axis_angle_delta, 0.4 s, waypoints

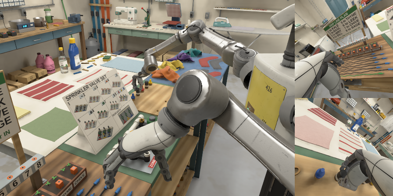R 566 -715 897, 0 0 -100, 64 -77 0, 20, tips 15 32 134, 26 68 135, 7 68 135, -11 43 70. L 560 333 1179, 0 0 -100, -100 0 0, 104, tips 9 10 133, 25 -112 135, 7 -113 135, -11 -113 131. Base. Camera 560 716 1567, -4 -89 -46, -100 4 1

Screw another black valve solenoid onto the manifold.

right position: 0.0 0.0 0.0; gripper: 0.5; thumb: 0.1 1.8 -0.5; index: -0.1 -1.0 -0.3; middle: -0.1 -1.0 -0.4; ring: 0.0 0.0 -0.4
left position: 0.0 0.1 0.0; rotation: -0.59 -0.80 0.04 0.1
base: 0.0 0.1 0.0
